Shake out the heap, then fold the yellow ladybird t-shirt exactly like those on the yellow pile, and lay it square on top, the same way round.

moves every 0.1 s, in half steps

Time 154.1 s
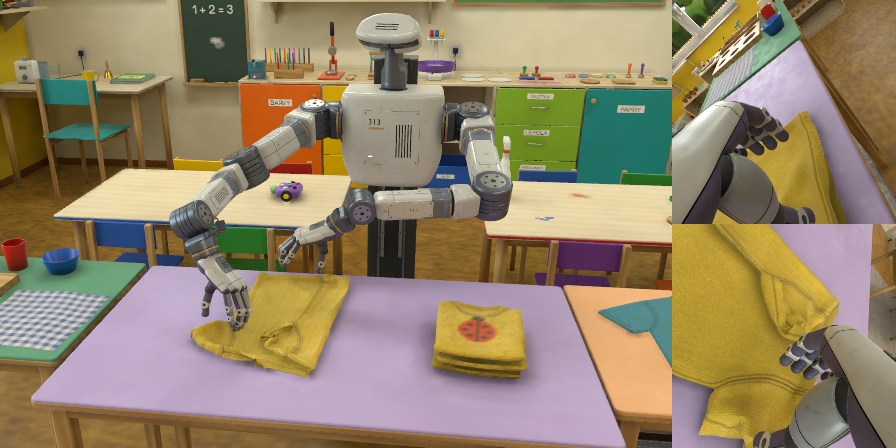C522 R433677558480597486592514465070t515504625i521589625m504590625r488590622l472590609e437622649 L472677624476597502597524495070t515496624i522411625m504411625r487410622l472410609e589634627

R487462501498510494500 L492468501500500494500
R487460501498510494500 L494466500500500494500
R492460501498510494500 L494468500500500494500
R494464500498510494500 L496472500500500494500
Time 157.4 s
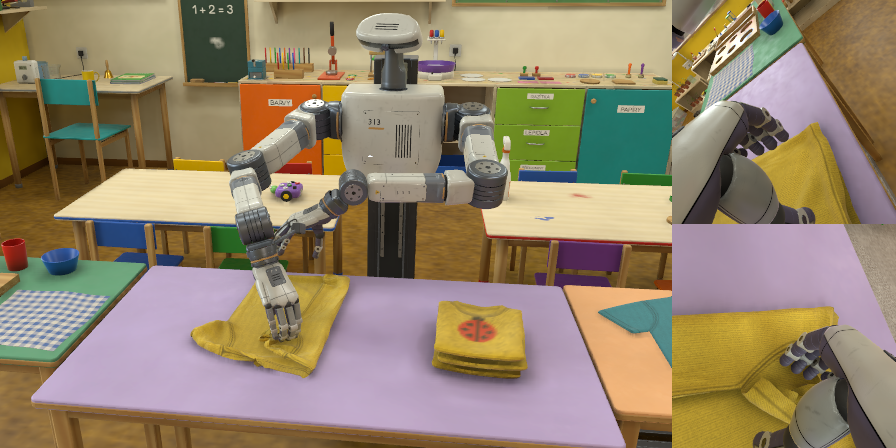C522 R466682560492598519557520420070t515504625i521589625m504590625r488590622l472590609e438624648 L471668624483599501598517495070t515496624i522411625m504411625r487410622l472410609e584625625

R500500500500500500500
hold
hold
R498500505
R494502511
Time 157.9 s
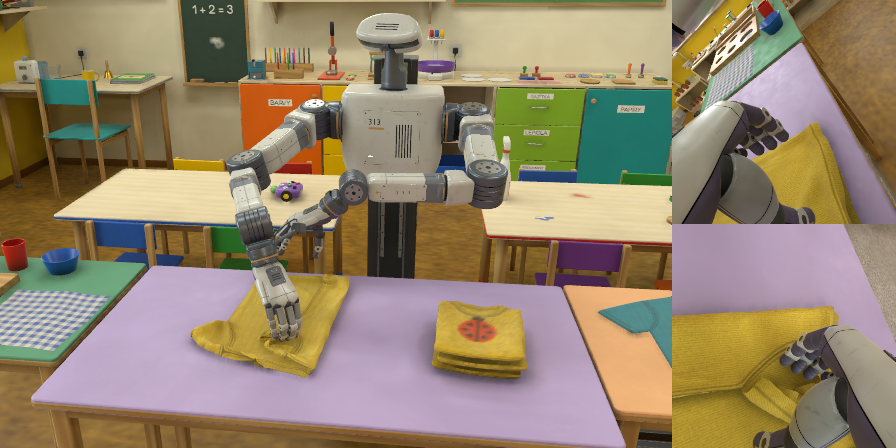C522 R466682560492598519557520420070t515504625i521589625m504590625r488590622l472590609e438624648 L471668624483599501598517495070t515496624i522411625m504411625r487410622l472410609e584625625

R486502519
R482502525
R477502529
R478504531
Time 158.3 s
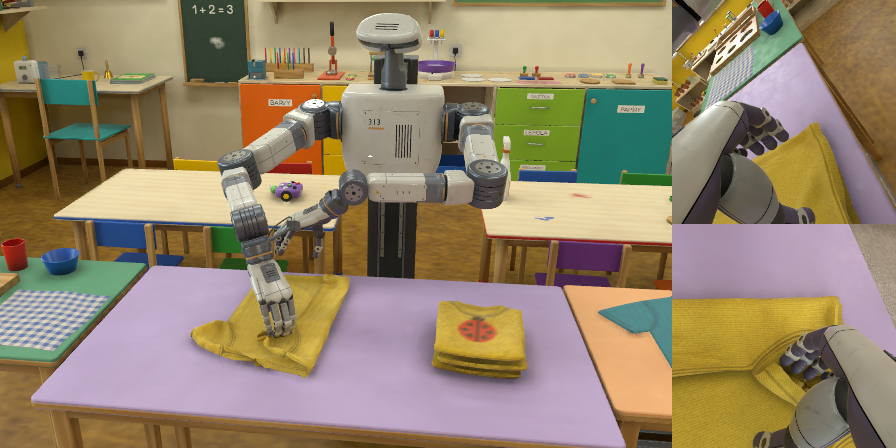C522 R462683565492598518557520420070t515504625i521589625m504590625r488590622l472590609e432625653 L471668624483599501598517495070t515496624i522411625m504411625r487410622l472410609e584625625

R478502531
R480502530
R481502527e469494524
R482502525
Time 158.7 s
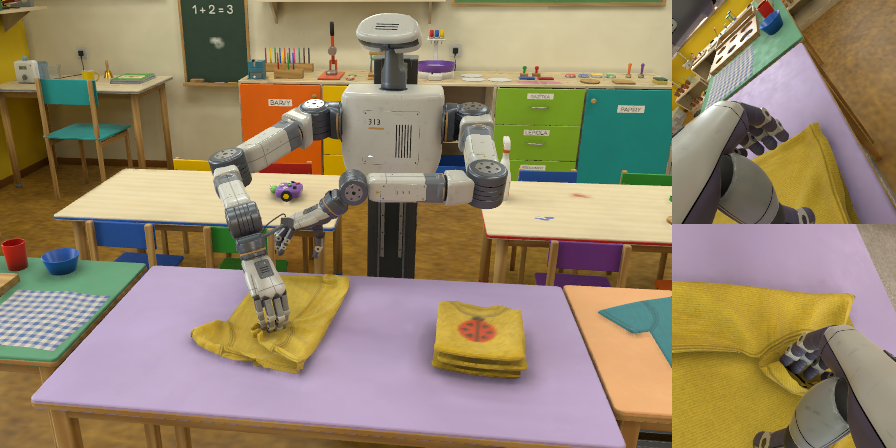C522 R458683571492598519557520420070t515504625i521589625m504590625r488590622l472590609e425626658 L471668624483599501598517495070t515496624i522411625m504411625r487410622l472410609e584625625

R483500522
R485500521
R486500519
R487500516
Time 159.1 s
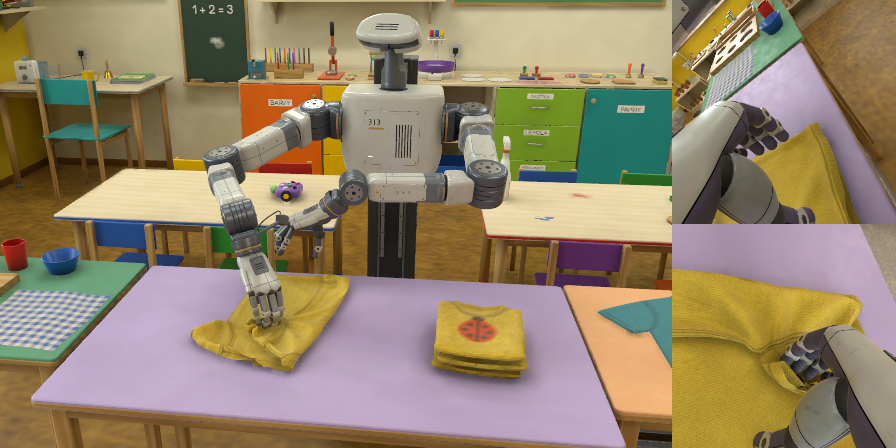C522 R455683575492598519557520420070t515504625i521590625m504590625r488590622l472590609e420625662 L471668624483599501598517495070t515496624i522411625m504411625r487410622l472410609e584625625

R490494513
R492486512
R491476510
R493470509
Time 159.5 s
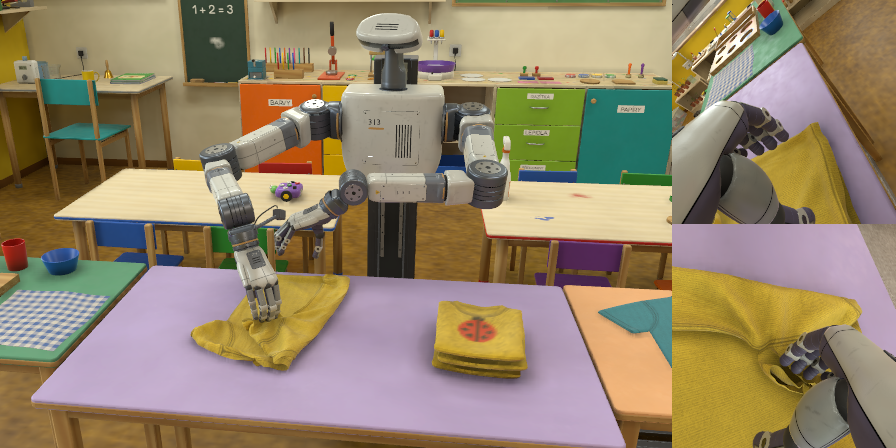C522 R453681578492598519557520420070t515504625i521590625m504590625r488590622l472590609e417624664 L471668624483599501598517495070t515496624i522411625m504411625r487410622l472410609e584625625

R493466509
R496468506
R497476503
R499484503
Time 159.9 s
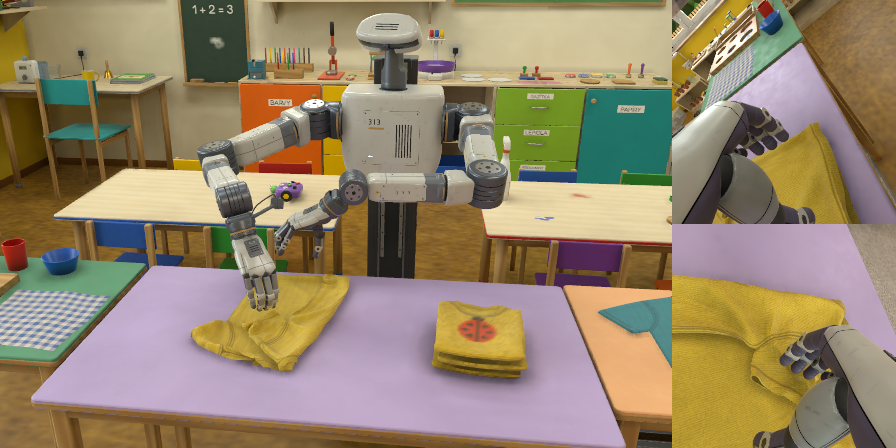C522 R452674579492598519557520420070t515504625i521590625m504590625r488590622l472590609e416622666 L471668624483599501598517495070t515496624i522411625m504411625r487410622l472410609e584625625

R498492501
R500496500
hold
hold
R503502486498498501500
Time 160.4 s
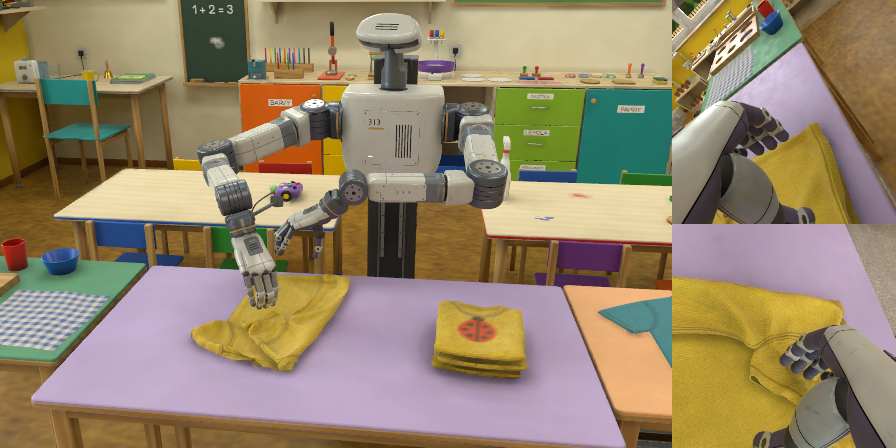C522 R452673579492598519557520420070t515504625i521590625m504590625r488590622l472590609e415621666 L471668624483599501598517495070t515496624i522411625m504411625r487410622l472410609e584625625

R508502473494496502500
R512502460493496503500
R512502456493496503500
R513502453493494503500
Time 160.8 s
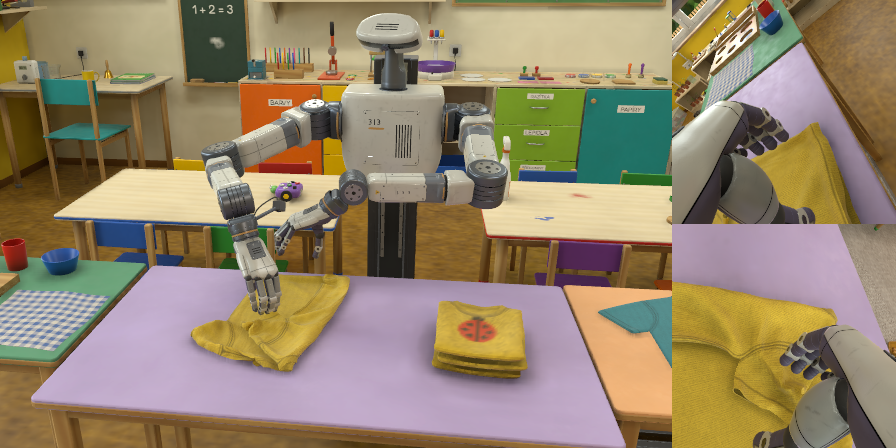C522 R454674572490598514558518421070t515504625i521590625m504590625r488590622l472590609e420622661 L471668624483599501598517495070t515496624i522411625m504411625r487410622l472410609e584625625

R511502454493494503500
R510500457493496503500
R509500464494496502500
R506500478
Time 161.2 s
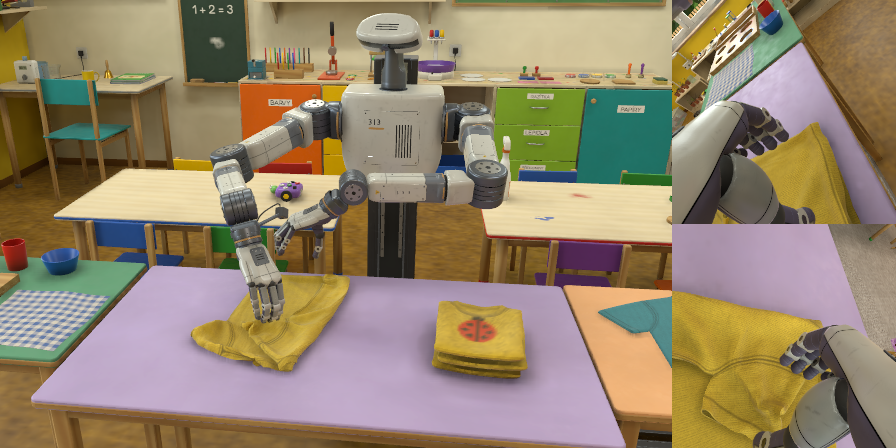C522 R456674564488599510561516422070t515504625i521590625m504590625r488590622l472590609e427622655 L471668624483599501598517495070t515496624i522411625m504411625r487410622l472410609e584625625

hold
R500500500498500501500
hold
hold
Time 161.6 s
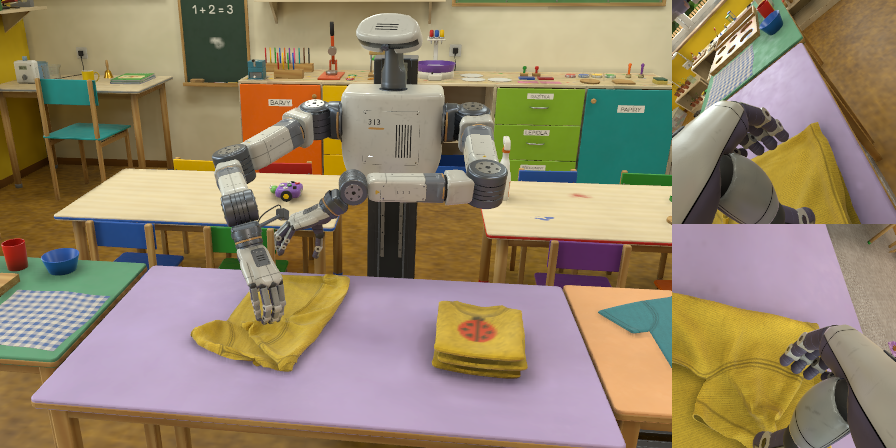C522 R456674562487599509561515422070t515504625i521590625m504590625r488590622l472590609e428622654 L471668624483599501598517495070t515496624i522411625m504411625r487410622l472410609e584625625

R500506500500502500500
R500514500
R500522500502504499500e502500499
R500530500501506497500
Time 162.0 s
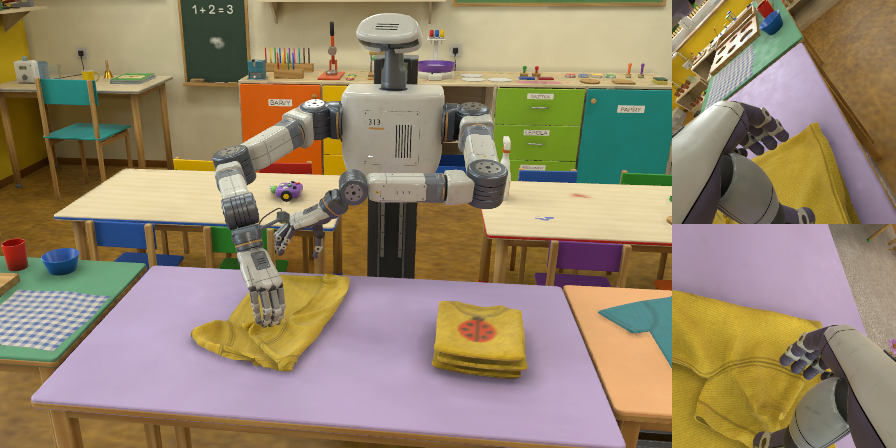C522 R456677562487599509560515422070t515504625i521590625m504590625r488590622l472590609e428623654 L471668624483599501598517495070t515496624i522411625m504411625r487410622l472410609e584625625

R499530498501506497500
R498530501500506500500
R500524500500504500500
R500520500
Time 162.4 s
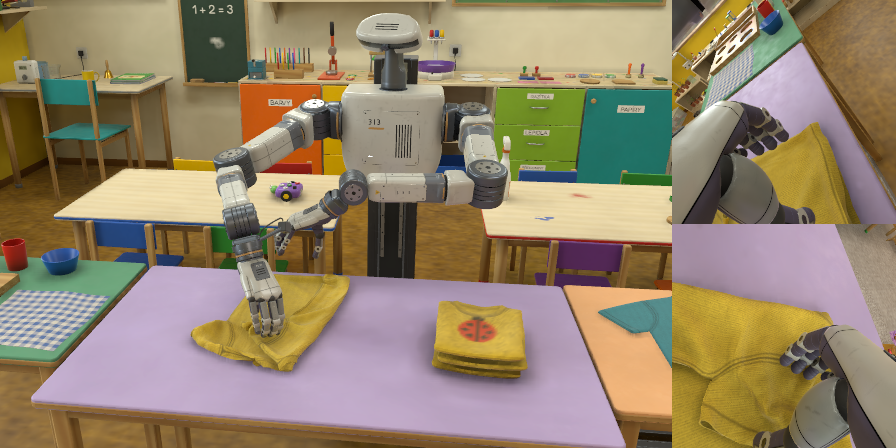C522 R456682562488599510557515419070t515504625i521590625m504590625r488590622l472590609e428625655 L471668624483599501598517495070t515496624i522411625m504411625r487410622l472410609e584625625

R503510497
R505504496
R510502494499496498500
R514502492497494499500
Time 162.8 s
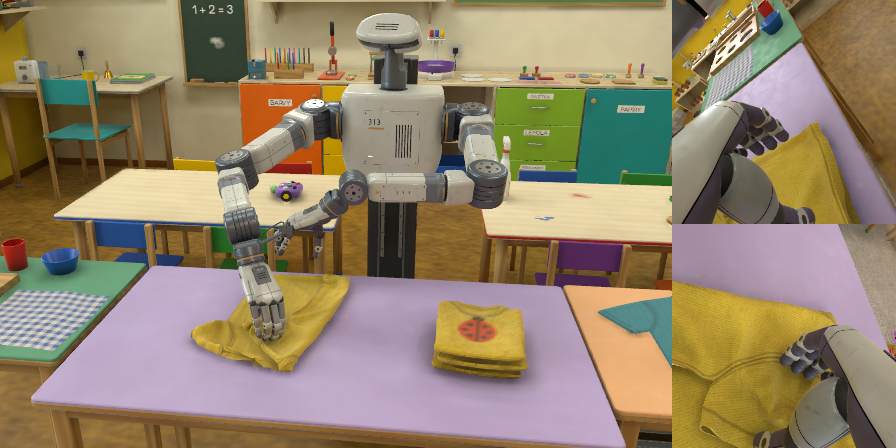C522 R457684561489599510558515420070t515504625i521590625m504590625r488590622l472590609e430626654 L471668624483599501598517495070t515496624i522411625m504411625r487410622l472410609e584625625

R521500487497492499500
R524500485498490501500
R527500482497490499500
R527500482496490500500
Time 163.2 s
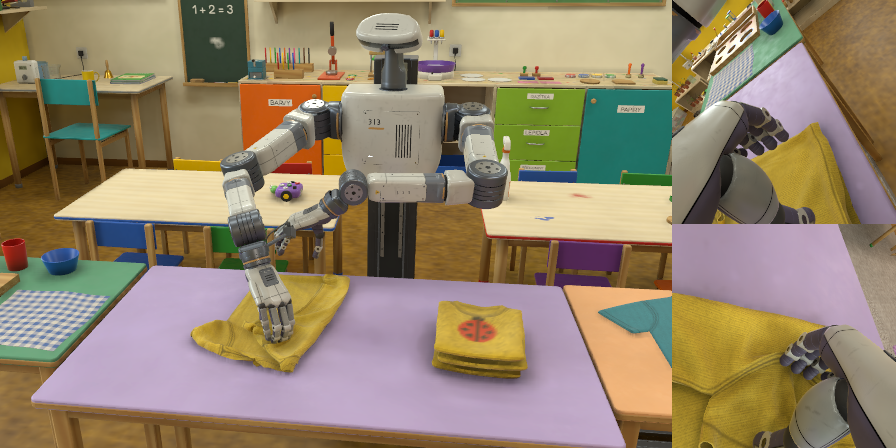C522 R462684558489599508563513423070t515504625i521590625m504590625r488590622l472590609e434626651 L471668624483599501598517495070t515496624i522411625m504411625r487410622l472410609e584625625

R522500486496490500500
R516500491
R508500494500496500500
hold
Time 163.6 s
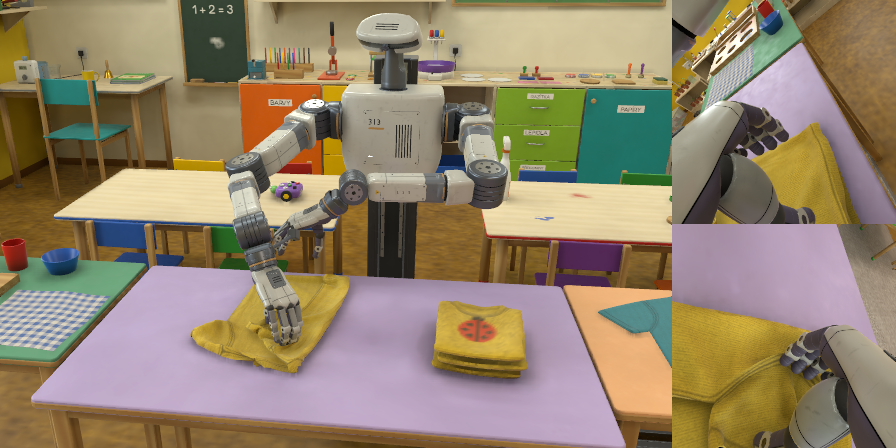C522 R465684556489599505567512426070t515504625i521590625m504590625r488590622l472590609e438626649 L471668624483599501598517495070t515496624i522411625m504411625r487410622l472410609e584625625

hold
hold
R498488501t500502500i500498500m500498500r500498500l500499500
R498476501t500511500i500488500m500488500r500489500l500489500
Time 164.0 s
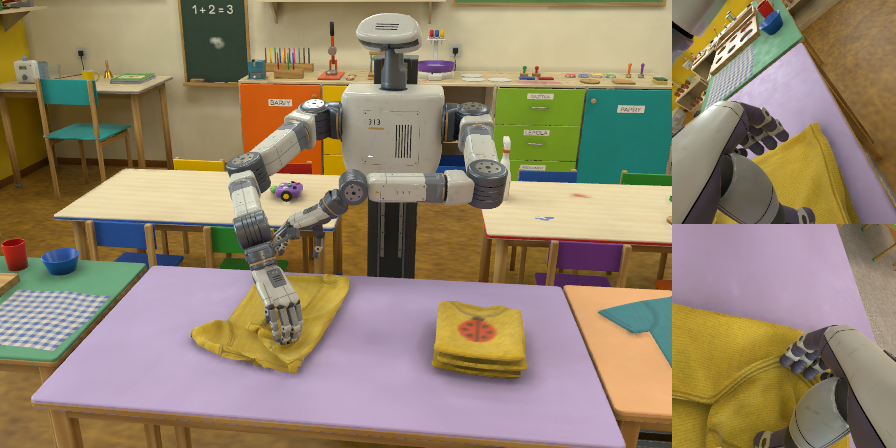C522 R465683556488599505567512427067t515505625i521588625m504588625r488588622l473588610e438626649 L471668624483599501598517495070t515496624i522411625m504411625r487410622l472410609e584625625

R496466500t500511500m500488500r500489500l500490500
R493464499498500501500t500501500i500500499m500499500r500495500l500497499
R488464492494502500500t500508499i500497500m500499500r500495500l500498499
R484468483489504500500t500503500m500497500r500498500l500499500
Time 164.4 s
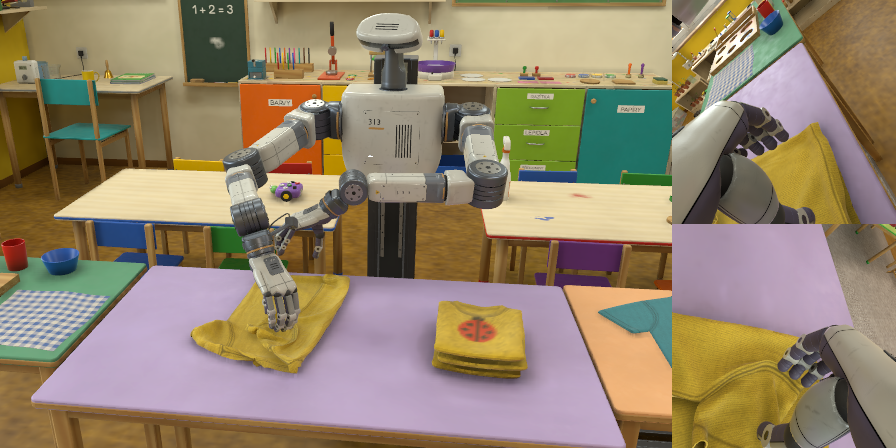C522 R463675555488599503566510426050t515515624i521580625m504581625r488578622l473580609e436623649 L471668624483599501598517495070t515496624i522411625m504411625r487410622l472410609e584625625

R478472473484506502500t500504500
R475476467480506504500t501509499i500495499
R475482467478506505500t500501500i500499500
R478488473481506506500t500498500
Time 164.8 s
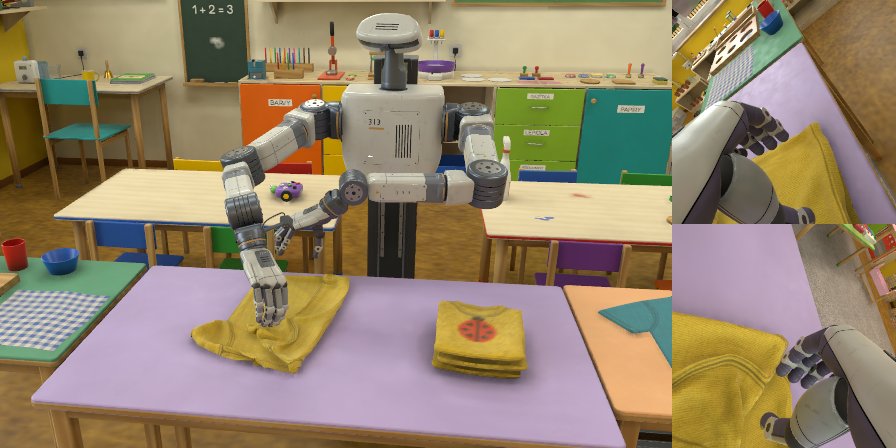C522 R459671548485598490563501422041t515520624i521576625m504577625r488578622l473579609e434622650 L471668624483599501598517495070t515496624i522411625m504411625r487410622l472410609e584625625

R487496484
R495500493i500501500
hold
hold
hold
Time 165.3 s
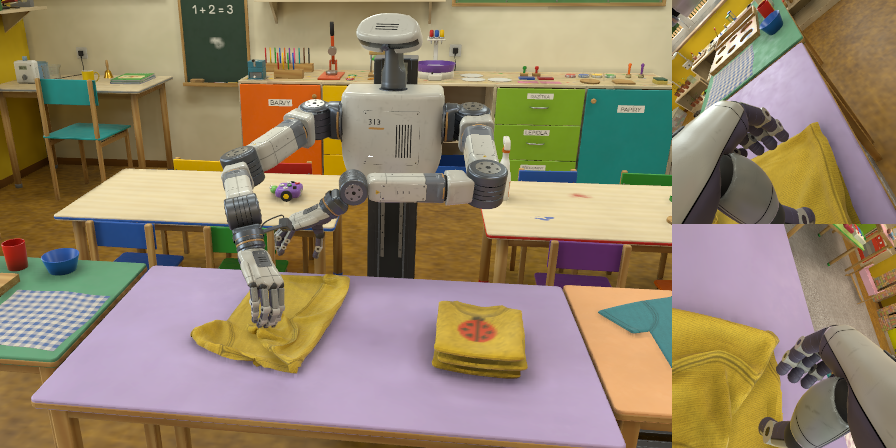C522 R457671547484598487562500422045t515517624i521577625m504577625r488578622l473579609e434622650 L471668624483599501598517495070t515496624i522411625m504411625r487410622l472410609e584625625

R505504496497504499500
R511510489497506499500
R516518482497510499500e518500490
R519522479497512497500
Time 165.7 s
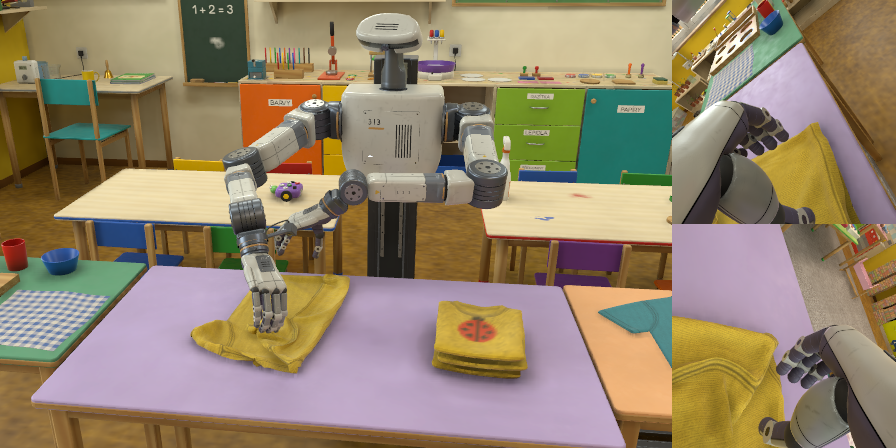C522 R460673544484598486558498418045t515517624i521577625m504577625r488578622l473579609e436623649 L471668624483599501598517495070t515496624i522411625m504411625r487410622l472410609e584625625

R518524481497512497500
R514528486497510499500
R511530489498508501500
R506532493500506500500
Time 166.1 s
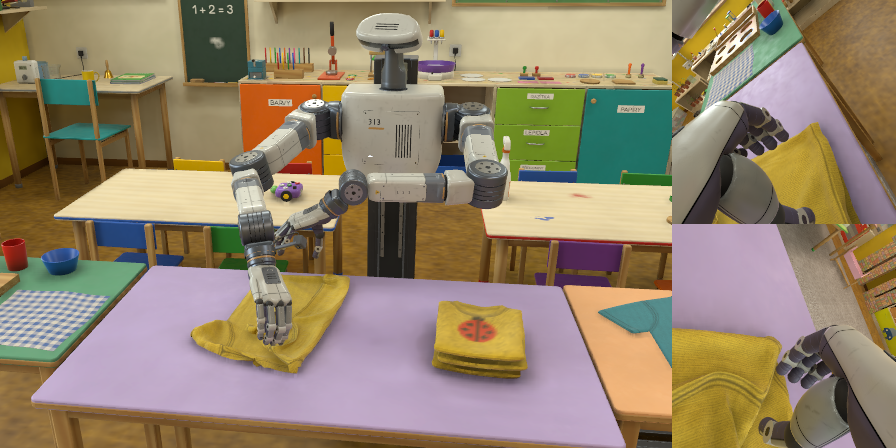C522 R462679541484598486552496415045t515517624i521577625m504577625r488578622l473579609e440625647 L471668624483599501598517495070t515496624i522411625m504411625r487410622l472410609e584625625

R504532498500504500500
R502532499
R500528500
R500522500500502500500
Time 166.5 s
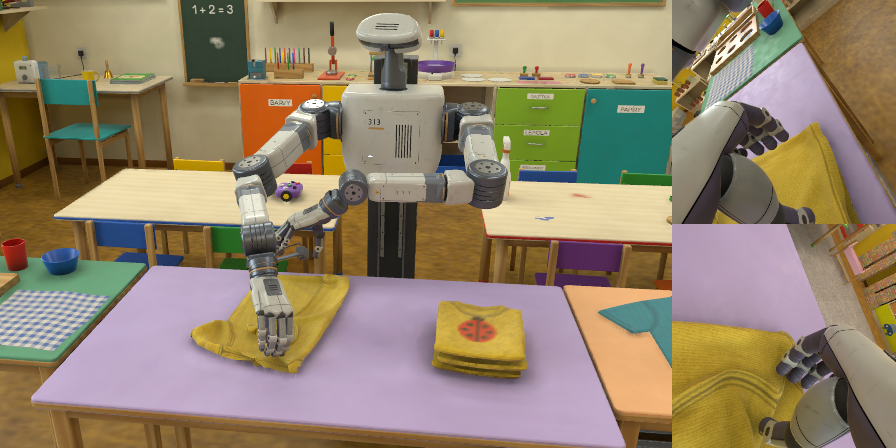C522 R463685541484598486551496414045t515517624i521577625m504577625r488578622l473579609e442628647 L471668624483599501598517495070t515496624i522411625m504411625r487410622l472410609e584625625

R501512502
hold
R500500500
hold
hold
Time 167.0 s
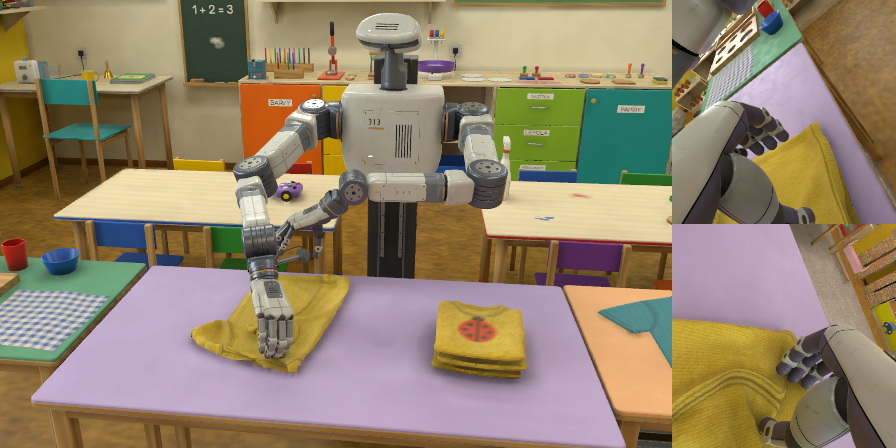C522 R463686541484598486550496414045t515517624i521577625m504577625r488578622l473579609e442628647 L471668624483599501598517495070t515496624i522411625m504411625r487410622l472410609e584625625

Rt500505500i500495500m500495500r500495500l500495500
hold
Ri500495500m500495500r500494500l500495500
Rt500504500i500495500m500495500r500494500l500495500
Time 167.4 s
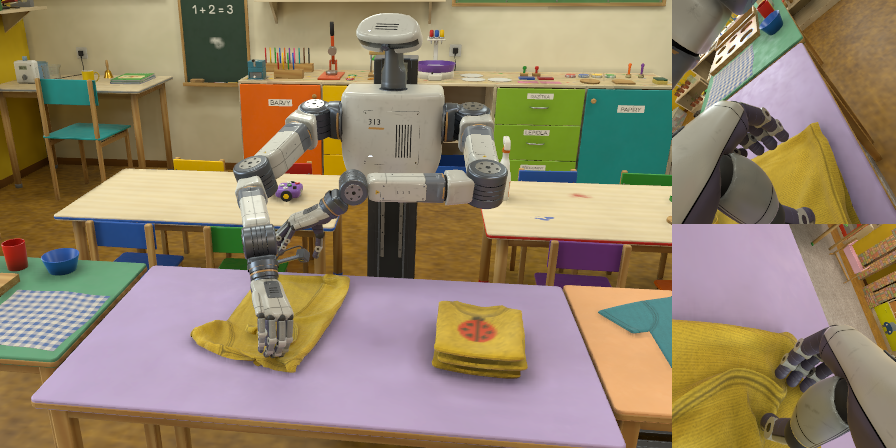C522 R463686541484598486550496414035t515521624i521572625m504571625r488572622l472574609e442628647 L471668624483599501598517495070t515496624i522411625m504411625r487410622l472410609e584625625

Rt500504500i500495500m500495500r500494500l500495500
Rt500504500i500495500m500495500r500494500l500495500
Rt500504500i500495500m500495500r500494500l500495500
Rt500505500i500495500m500495500r500494500l500495500
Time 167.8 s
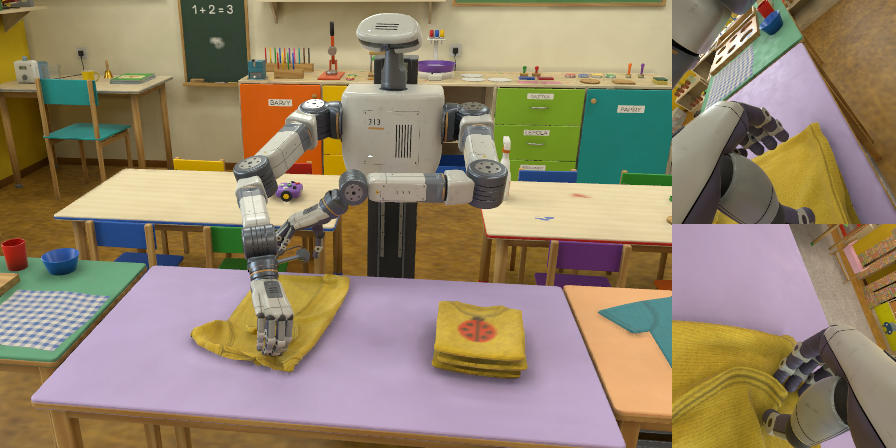C522 R463686541484598486550496414026t515525624i521566626m504566625r488565622l472568609e442628647 L471668624483599501598517495070t515496624i522411625m504411625r487410622l472410609e584625625

Rt500505500i500494500m500495500r500494500l500495500
Rt500505500i500494500m500495500r500494500l500495500
Rt500505500i500494500m500495500r500494500l500495500
Rt500505500i500494500m500495500r500494499l500495500
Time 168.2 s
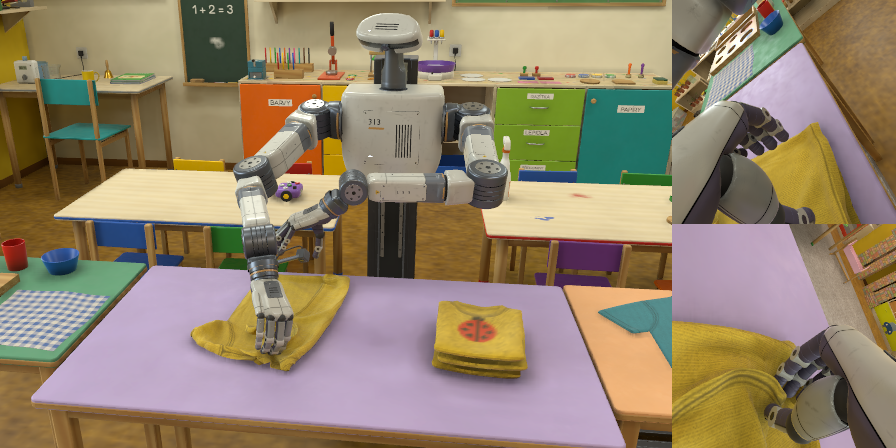C522 R463686541484598486550496414012t515531625i521559626m504558625r488556622l472561609e442628647 L471668624483599501598517495070t515496624i522411625m504411625r487410622l472410609e584625625

Rt500506500i500494500m500495500r500494499l500494500
Rt500506500i500493500m500495500r500495500l500494500
Rt500506500i500493499m500495500r500496500l500494500
Rt500507500i500491498m500494500r500495500l501494500
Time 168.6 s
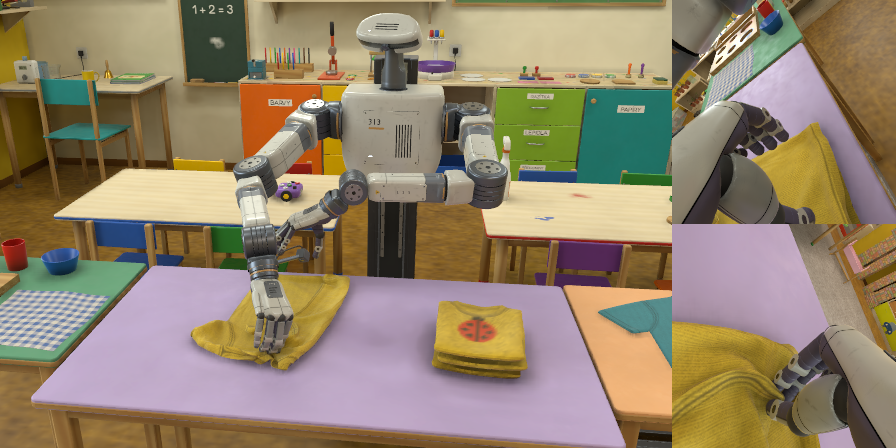C522 R463686541484598486550496414002t515535625i521553626m504553626r488550622l472553609e442628647 L471668624483599501598517495070t515496624i522411625m504411625r487410622l472410609e584625625

Rt500508499m500494499l501495500
Ri500496499m500498499
Rt501518494i499490496m500495497
Rt503529488i498484493m501492495
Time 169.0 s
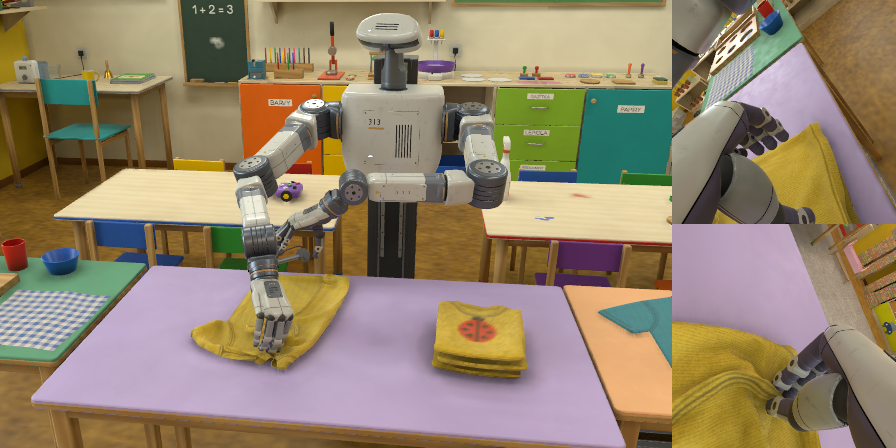C522 R463686541484598486550496414000t515537626i522552626m504551626r488547622l473549609e442628647 L471668624483599501598517495070t515496624i522411625m504411625r487410622l472410609e584625625

Rt504535483i497480491m501490495
Rt505532485
hold
hold
Rm501494497
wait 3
R502496499497498499500
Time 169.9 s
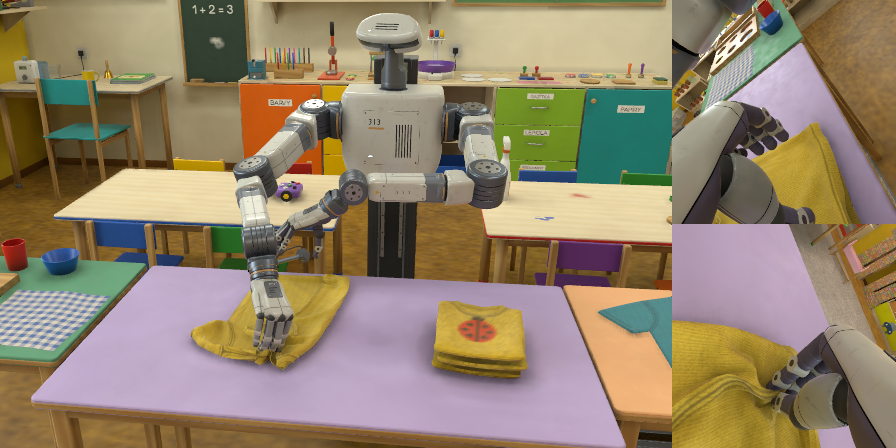C522 R463686541484598486550496414000t513543624i523552626m504547624r488547622l473549609e442628647 L471668624483599501598517495070t515496624i522411625m504411625r487410622l472410609e584625625

R504490498
R506482498497498497500
R509474496494496496500
R511472495491496495500
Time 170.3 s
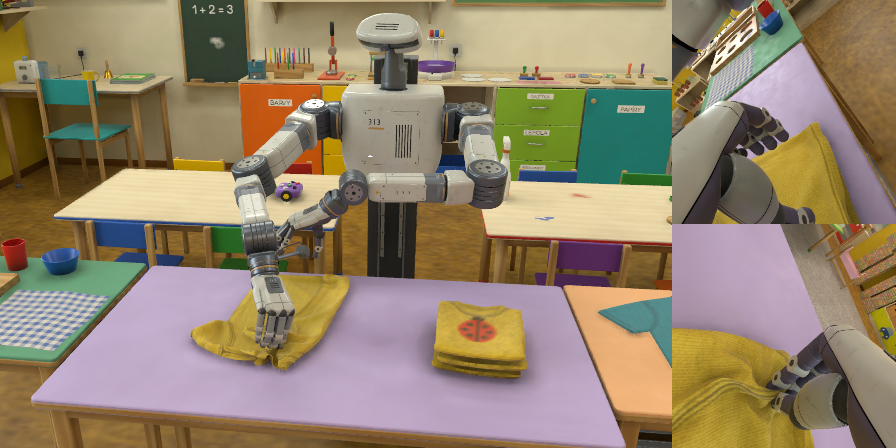C522 R464682541486598483552493415000t513543624i523552626m504547624r488547622l473549609e441628648 L471668624483599501598517495070t515496624i522411625m504411625r487410622l472410609e584625625

R513472495491494495500
R516476491494494496500
R520480491494494496500
R526484489494494496500
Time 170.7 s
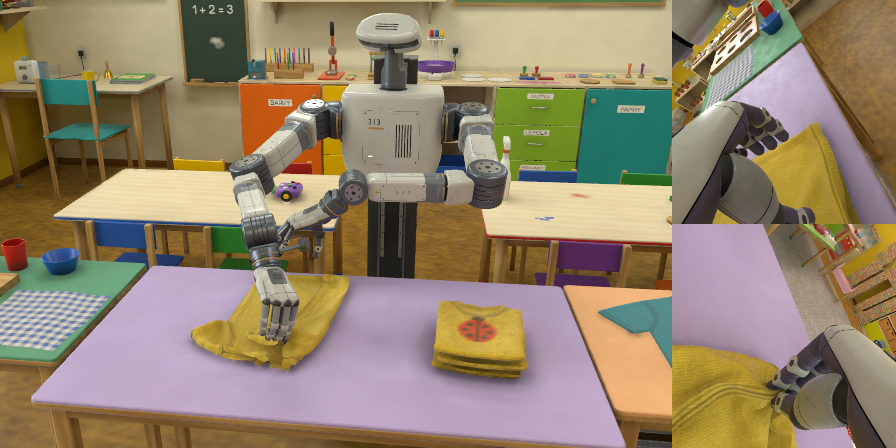C522 R467677539490597478555487417000t513543624i523553626m504547624r488547622l473549609e440627648 L471668624483599501598517495070t515496624i522411625m504411625r487410622l472410609e584625625

R528488488494492496500
R530490488495492498500
R532492489495492498500
R534492488495492498500
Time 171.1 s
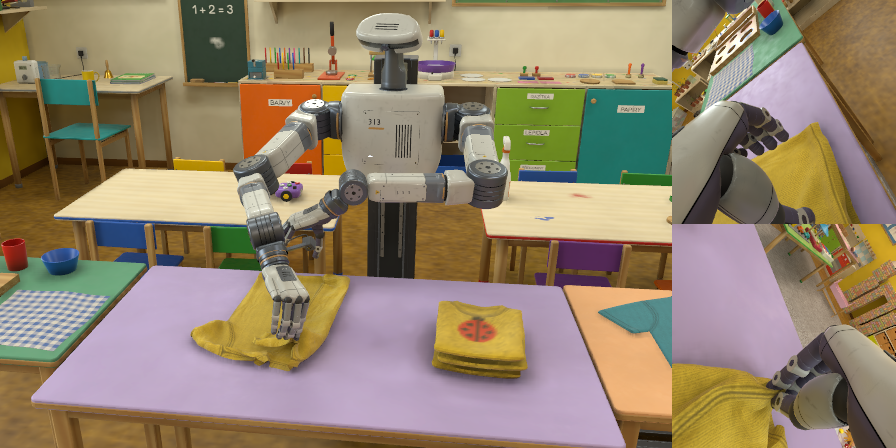C522 R472675537493596474558483421000t513543624i523553626m504547624r488547622l473549609e444628646 L471668624483599501598517495070t515496624i522411625m504411625r487410622l472410609e584625625

R534496488495492498500
R532500489496492500500e523496488
R530502489496492500500
R532502489496492500500
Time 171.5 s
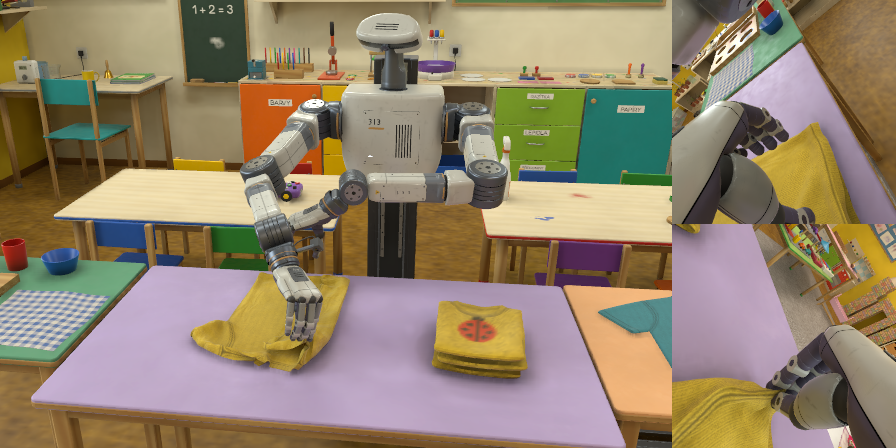C522 R479675534495595471563480425000t513543624i523553626m504547624r488547622l473549609e448627644 L471668624483599501598517495070t515496624i522411625m504411625r487410622l472410609e584625625

R533506491497494497500
R529508492497494499500
R526510494497496499500
R522508495497496499500
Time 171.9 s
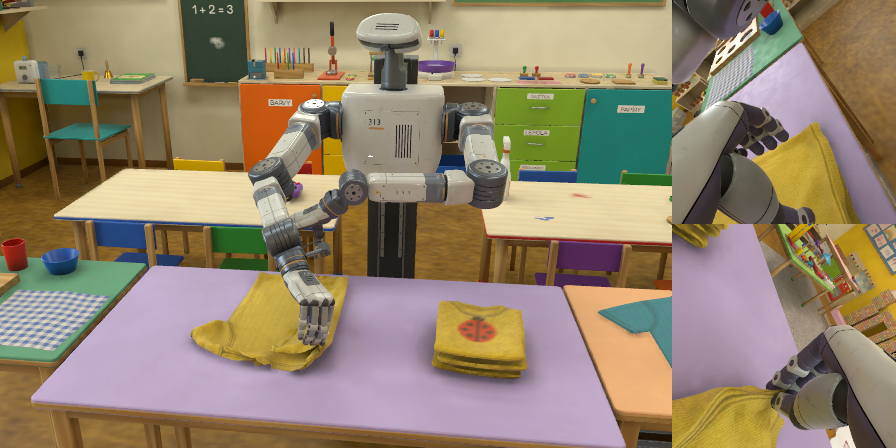C522 R486676532497595468566478428000t513543624i523553626m504547624r488547622l473549609e454628643 L471668624483599501598517495070t515496624i522411625m504411625r487410622l472410609e584625625

R514506496
hold
hold
hold
hold
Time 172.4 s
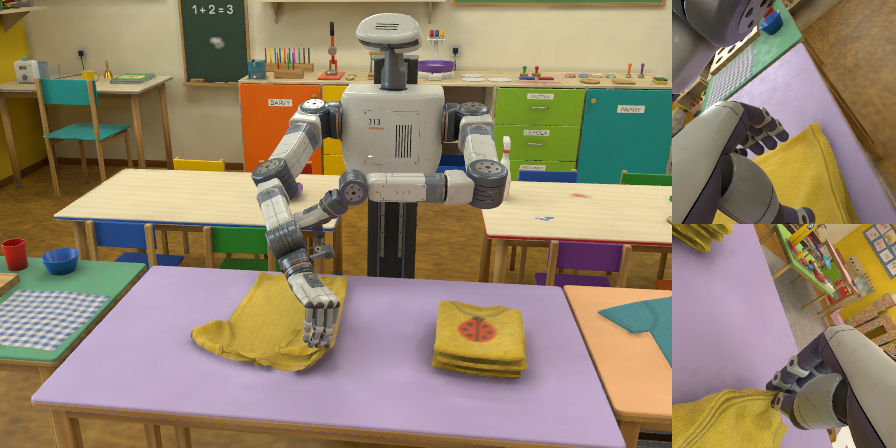C522 R488677532498595467567477429000t513543624i523553626m504547624r488547622l473549609e455629642 L471668624483599501598517495070t515496624i522411625m504411625r487410622l472410609e584625625

hold
R496504500501500502500
R491508499
R487512501503500503500
R486516502503500503500
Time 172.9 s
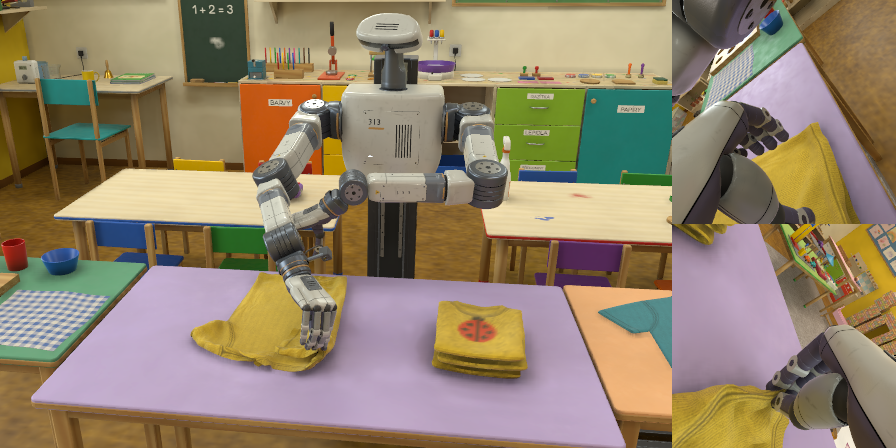C522 R486679532497595469567479429000t513543624i523553626m504547624r488547622l473549609e456629642 L471668624483599501598517495070t515496624i522411625m504411625r487410622l472410609e584625625

R486518502504500505500
R486520502504500505500
R488520503504500505500
R490520502504500505500
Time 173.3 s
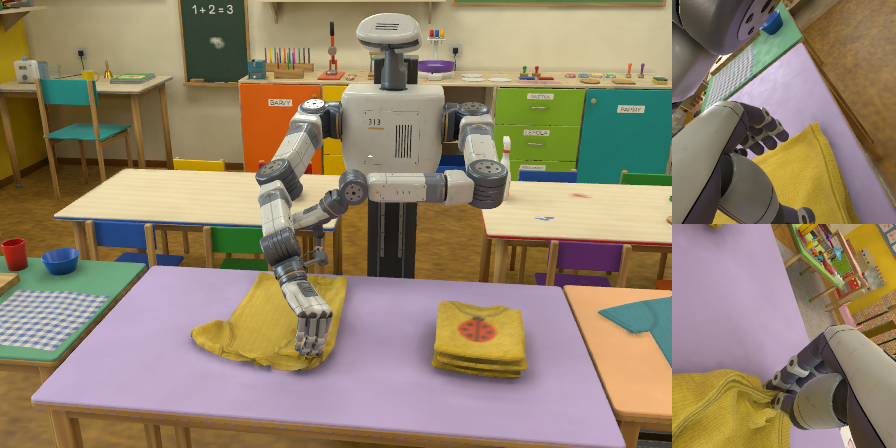C522 R483682532494596471568483428000t513543624i523553626m504547624r488547622l473549609e458629642 L471668624483599501598517495070t515496624i522411625m504411625r487410622l472410609e584625625

R490518502504500505500
R492512501503500503500
hold
hold
